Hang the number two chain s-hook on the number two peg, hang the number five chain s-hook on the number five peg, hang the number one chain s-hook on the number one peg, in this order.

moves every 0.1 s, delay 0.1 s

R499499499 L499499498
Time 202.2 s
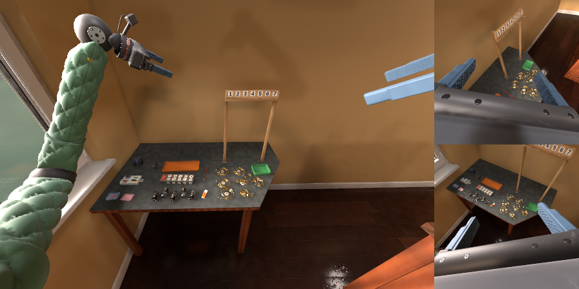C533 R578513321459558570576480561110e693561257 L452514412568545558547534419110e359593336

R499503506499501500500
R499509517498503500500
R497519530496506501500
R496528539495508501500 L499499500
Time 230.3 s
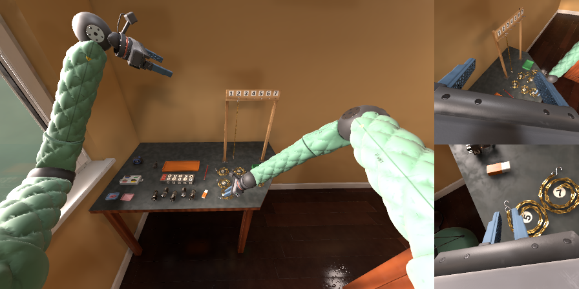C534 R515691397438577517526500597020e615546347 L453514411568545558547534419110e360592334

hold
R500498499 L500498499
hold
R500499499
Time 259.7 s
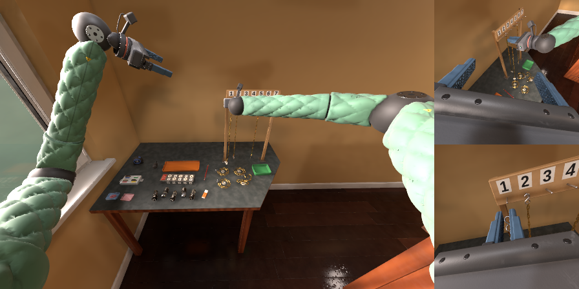C534 R525564468498519598600500502012e628534339 L452514410568545558547534419110e360592335

hold
L502499499
hold
hold
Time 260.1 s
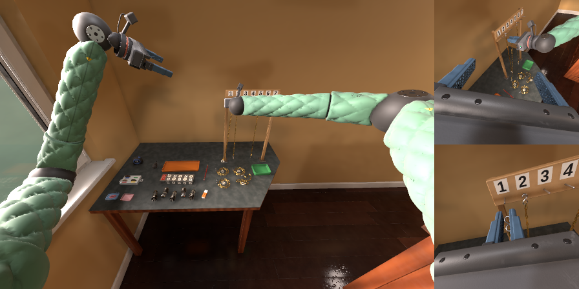C534 R525564469498519598600500502012e627533339 L453514411568545558547534419110e359592335

hold
R499497498
hold
hold
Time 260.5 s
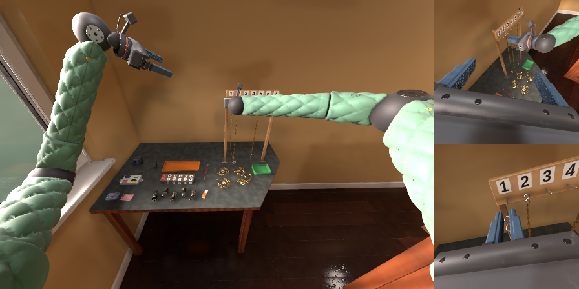C534 R525564468498519598600500502012e627533339 L452514410568545558547534419110e360592335

R501499499
hold
hold
R501498498
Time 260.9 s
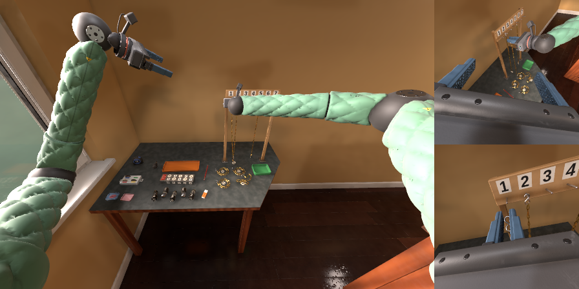C534 R524564469498519598600500502012e627533339 L453514411568545558547534419110e359592335

hold
hold
hold
hold
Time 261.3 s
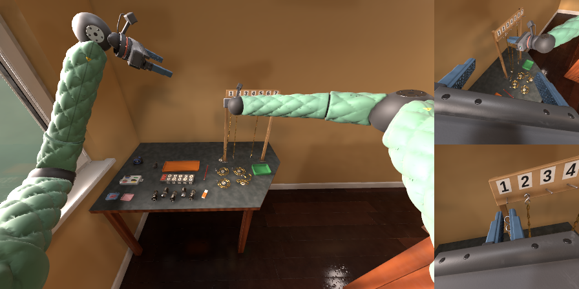C534 R525564469498519598600500502012e627533339 L452514411568545558547534419110e359592335

hold
hold
hold
hold
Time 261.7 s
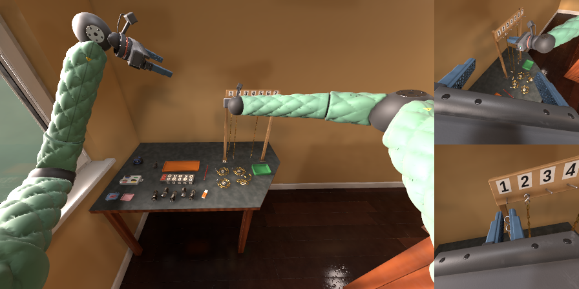C534 R525564469498519598600500502012e627533339 L452514411568545558547534419110e359592335

hold
hold
hold
hold
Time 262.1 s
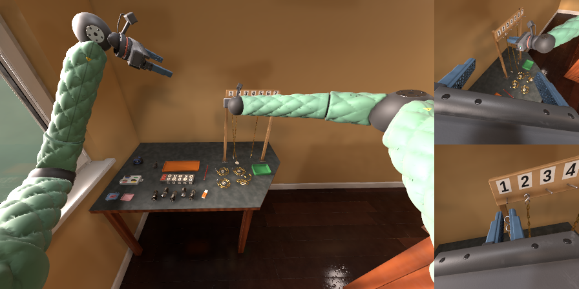C534 R525564469498519598600500502012e627533339 L452514411568545558547534419110e359592335

hold
hold
hold
hold
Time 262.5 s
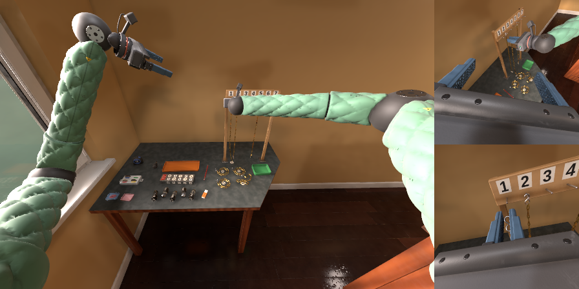C534 R525564469498519598600500502012e627533339 L452514411568545558547534419110e359592335

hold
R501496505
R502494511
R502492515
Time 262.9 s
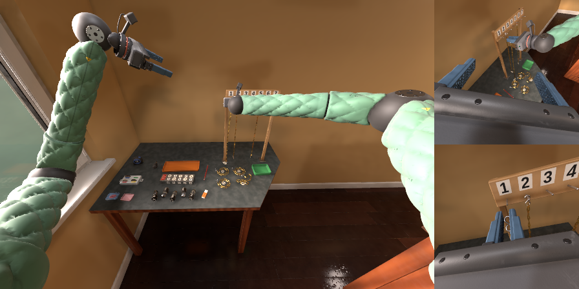C534 R525563470498519598600500502012e626533340 L452514411568545558547534419110e359592335

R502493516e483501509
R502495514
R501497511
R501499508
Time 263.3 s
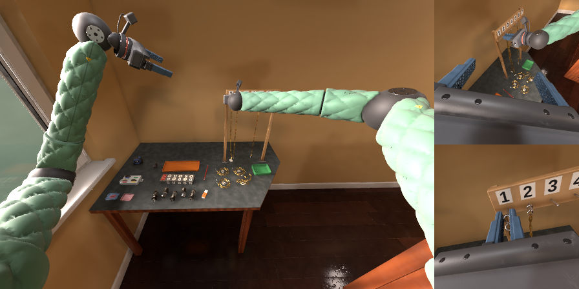C534 R525562477498519598600500502012e623532341 L452514411568545558547534419110e360592334

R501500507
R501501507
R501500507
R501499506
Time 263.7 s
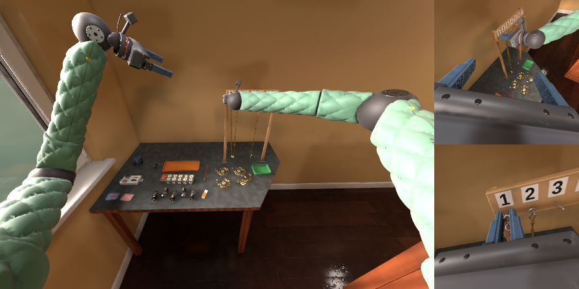C534 R525563481498519598600500502012e621534343 L453514410568545558547534419110e359592334

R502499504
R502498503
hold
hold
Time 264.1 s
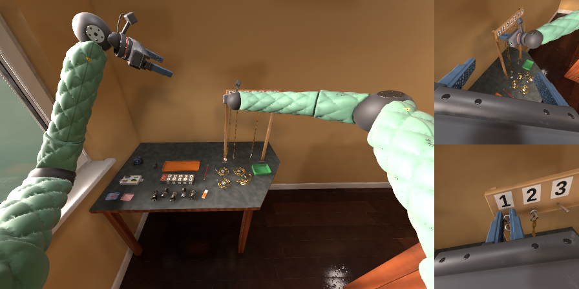C534 R525563483498519598600500502012e620535343 L453514410568545558547534419110e360592334

R502497498
hold
hold
hold
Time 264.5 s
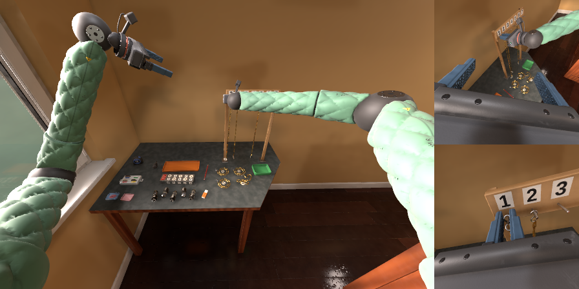C534 R525563483498519598600500502012e620535343 L453514410568545558547534419110e360592334

hold
hold
hold
hold
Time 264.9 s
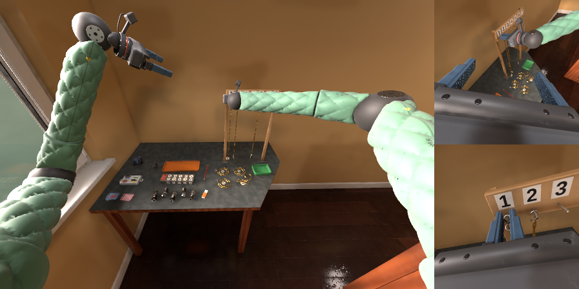C534 R525563483498519598600500502012e620535343 L453514410568545558547534419110e360592334

R503497498
R504497498500500500514
hold
hold
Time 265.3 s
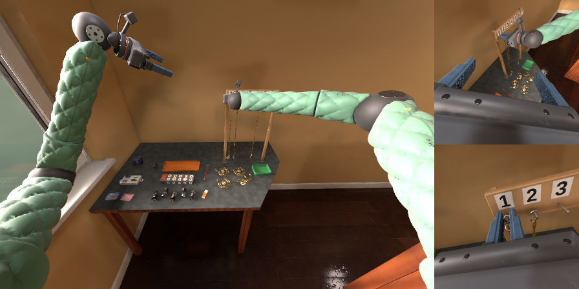C534 R525563483497519598600500503012e620535343 L453514410568545558547534419110e360592334

hold
R501499496
R500500488e496502502
R500499477e502499499
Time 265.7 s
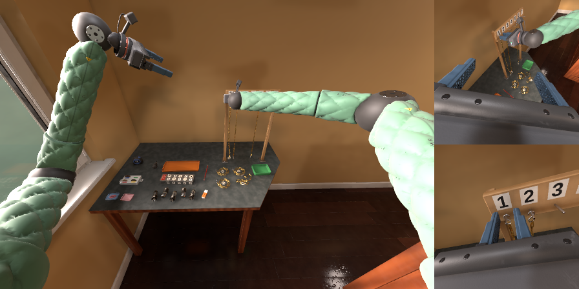C534 R525563481498519598600500502026e621534343 L452514410568545558547534419110e359592334

R502498464e511501495 L501498498
R503498455e515502493
R503498449e517501491
R503498449e515498491
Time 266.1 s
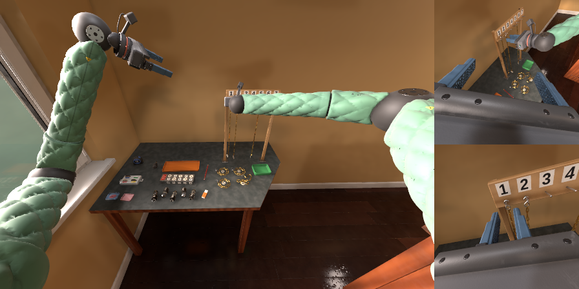C534 R526563467498519598600500502026e628532339 L453514410568545558547534419110e360592334

R502499452e513494491 L501498499
R501499461e506490494
R501500476
hold
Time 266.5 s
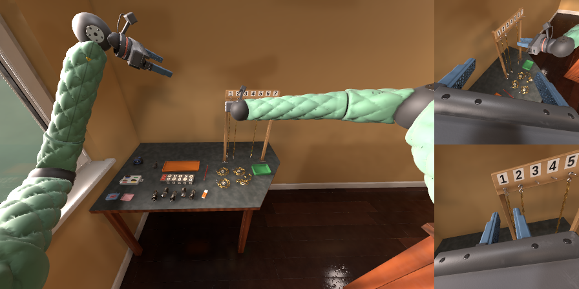C534 R526563449498519598600500502026e635528334 L452514411568545558547534419110e359592335

hold
hold
hold
hold
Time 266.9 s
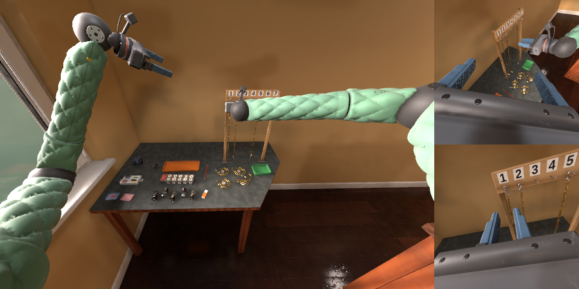C534 R526563449498519598600500502026e636527333 L452514411568545558547534419110e360592335

R502498497
R503498497
hold
hold
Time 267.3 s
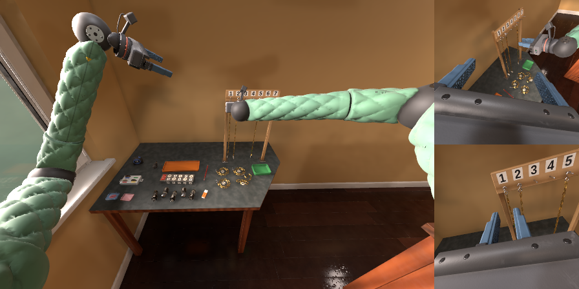C534 R526563448498519598600500502026e636527333 L452514411568545558547534419110e359592335

R502499499
hold
hold
R501498498
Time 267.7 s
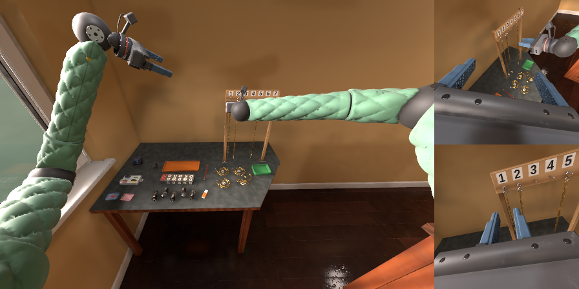C534 R527563448498519598600500502026e636528332 L452514411568545558547534419110e359592335

hold
hold
hold
hold
